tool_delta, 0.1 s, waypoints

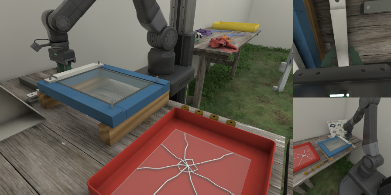R -332 290 726, 0 100 0, -81 0 59, 38. Base. Camera 336, 0 46 89, 100 -1 0

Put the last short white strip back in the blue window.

R499500503500500500501 B501499501
